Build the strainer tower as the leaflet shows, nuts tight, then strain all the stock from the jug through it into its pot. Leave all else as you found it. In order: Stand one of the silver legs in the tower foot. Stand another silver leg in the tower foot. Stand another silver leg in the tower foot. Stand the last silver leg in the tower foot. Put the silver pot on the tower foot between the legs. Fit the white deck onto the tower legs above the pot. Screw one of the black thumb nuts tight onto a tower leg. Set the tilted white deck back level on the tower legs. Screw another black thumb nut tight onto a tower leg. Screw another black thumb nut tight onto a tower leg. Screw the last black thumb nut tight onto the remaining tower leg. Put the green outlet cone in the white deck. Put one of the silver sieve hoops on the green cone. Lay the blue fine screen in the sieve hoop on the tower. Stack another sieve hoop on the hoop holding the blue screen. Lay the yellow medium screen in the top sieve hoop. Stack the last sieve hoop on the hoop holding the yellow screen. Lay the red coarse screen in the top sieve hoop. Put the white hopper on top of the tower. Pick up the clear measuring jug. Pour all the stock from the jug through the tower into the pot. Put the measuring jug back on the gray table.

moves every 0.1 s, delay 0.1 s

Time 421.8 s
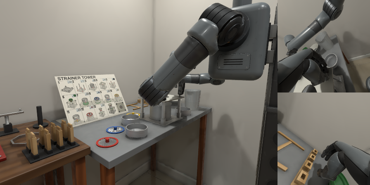C509 R526551590482597517431475568038t516520623i526574625m506574625r487540566e631516522 L563535491500600500467500406022t517471623i525434624m506432624r486457556e513522396

L500502500
L500502500
L500502500
hold
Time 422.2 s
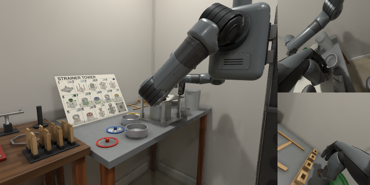C509 R526551590482597517431475568038t516520623i526574625m506574625r487540566e631516522 L563535491500600501467501406022t517471623i525434624m506432624r486457556e513522396

L499501500
L499500499
L499500498
L498499499
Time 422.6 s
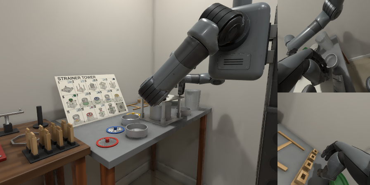C509 R526551590482597517431475568038t516520623i526574625m506574625r487540566e631516522 L563535491500600501467501406022t517471623i525434624m506432624r486457556e513522396

L498499499
hold
L500501500
L500502500
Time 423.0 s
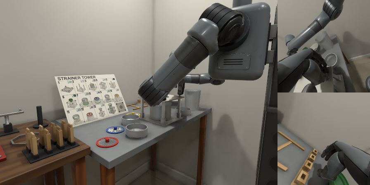C509 R526551590482597517431475568038t516520623i526574625m506574625r487540566e631516522 L562535491500600501467501406022t517471623i525434624m506432624r486457556e512522395

L500502500
L500502500
hold
L500502499
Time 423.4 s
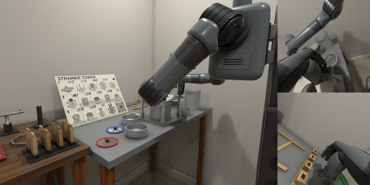C509 R526551590482597517431475568038t516520623i526574625m506574625r487540566e631516522 L562536491500600501467501406022t517471623i525434624m506432624r486457556e512522395

L500503499
L500502500
hold
L500500500
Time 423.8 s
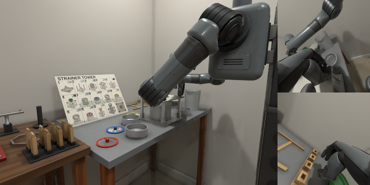C509 R526551590482597517431475568038t516520623i526574625m506574625r487540566e631516522 L562536491500600500467500406022t517471623i525434624m506432624r486457556e512522395

L500501500
L500502500
L500502500
L500502499
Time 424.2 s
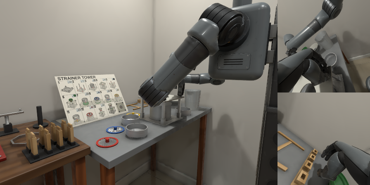C509 R526551590482597517431475568038t516520623i526574625m506574625r487540566e631516522 L562537491500600501467501406022t517471623i525434624m506432624r486457556e513522395

L500503499
hold
L500503500500500499500
hold
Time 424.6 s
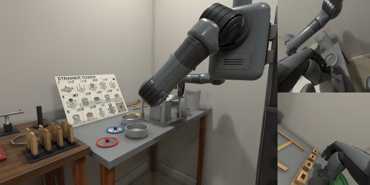C509 R526551590482597517431475568038t516520623i526574625m506574625r487540566e631516522 L562537491500600501467501406022t517471623i525434624m506433624r486457556e513522394

L500502499501500499500
hold
hold
L500500500
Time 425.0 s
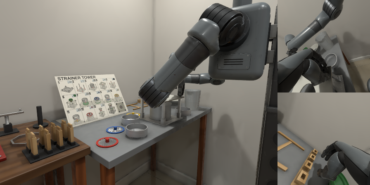C509 R526551590482597517431475568038t516520623i526574625m506574625r487540566e631516522 L562537491501600503467503406022t517471623i525434624m506433624r486457556e513523393

hold
hold
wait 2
L500501500500507500500
L500501500500523500500
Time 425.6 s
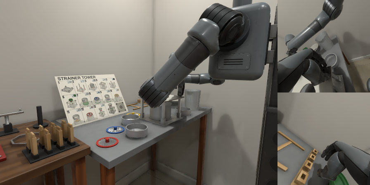C509 R526551590482597517431475568038t516520623i526574625m506574625r487540566e631516522 L562537491501600502467503406022t517471623i525434624m506432624r486457556e513523393

L499501500499537499500
L499501500499546498500
L499500500500549498500
L499500500500551499500
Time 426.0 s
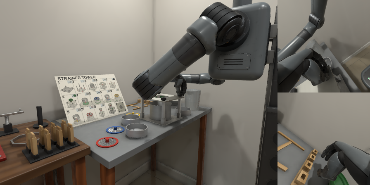C509 R526551590482597518431475568038t516520623i526574625m506574625r487540566e631516522 L562537491502600501426502433022t517471623i525434624m506433624r486457556e506515398

L499499501499552499500
L499499501499552498500
L500499501500549498500
L500498501500543499500
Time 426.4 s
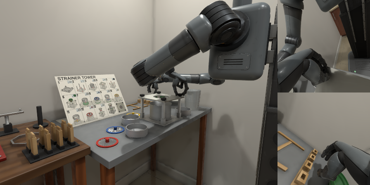C509 R526551590482597518431475568038t516520623i526574625m506574625r487540566e631516522 L562537491502600500400502504022t518471623i525434624m506433624r486457556e506505414

L501498500499533500500
L501498500499517500500
hold
hold
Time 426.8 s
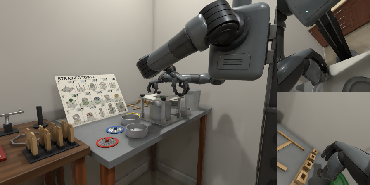C509 R526551590482597517431475568038t516520623i526574625m506574625r487540566e631516522 L562538491502600498413503549022t518471623i525433624m506433625r486457556e511499425

L501497499501500501500t500489497i500505499m500506498
L501496500501501501500t500496499i500502500m500502499e496491502
L502495500501502501500t500501500i500499500m500499500e495488503
L502495500501499502500t500501500i500499500m500499500e495490501
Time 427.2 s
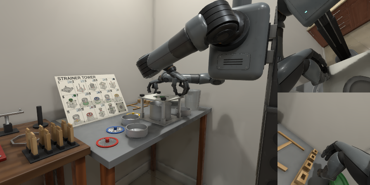C509 R526551590482597517431475568038t516520623i526574625m506574625r487540566e631516522 L562537491501600499413502550023t518472623i525433625m506432625r486457556e510498425

L501497500501484502500t500501500i500498500m500498500e490499489
L500500500501467501500t500502500i500498500m500497500
L500502498500456500500t500504500i500496500m500496500
L499502498500449501500i500498500
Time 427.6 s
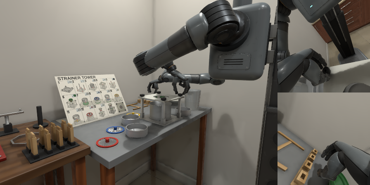C509 R526551590482597517431475568038t516520623i526574625m506574625r487540566e631516522 L563536491499600500404499528027t518474623i526431625m506430625r486457556e506497421

L500501499501447501500t500503500
L501501500501447501500t500502500i500499500r500502504
L501501500501446501500t499502500r500501505e499519467
L500501500501447502500r500501505
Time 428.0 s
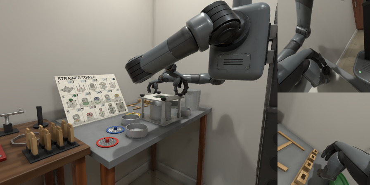C509 R526551590482597517431475568038t516520623i526574625m506574625r487540566e631516522 L562536491499600499412499452033t518477623i526429625m506427625r486457557e500503404

L500501500501446502500i500499500r500501506e514527484
L500501500501447502500
L501500500501447502500r500501504
L501500501501448502500
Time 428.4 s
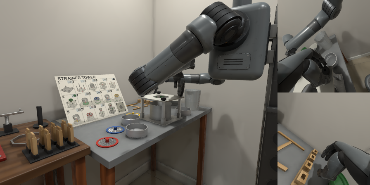C509 R526551590482597517431475568038t516520623i526574625m506574625r487540566e631516522 L562536491500600499474499404035t517479623i526428625m506427625r487459565e505514397

L500500501501452502500
L499500500501459503500
L500500499500476502500
hold
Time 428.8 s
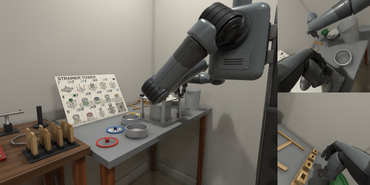C509 R526551590482597517431475568038t516520623i526574625m506574625r487540566e631516522 L562536491501600500542500409035t517479623i526427625m506427625r487460566e517522404

hold
L499500500
hold
hold
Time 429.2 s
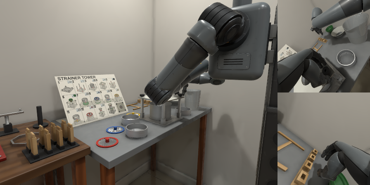C509 R526551590482597517431475568038t516520623i526574625m506574625r487540566e631516522 L562536491500600500549500413035t517479623i526427625m506427625r487460566e519523406

L500501500t500495500i500505500m500505500
L500503499
L500503499500501501500i500505500m500505500
L500502499500502501500t500501500
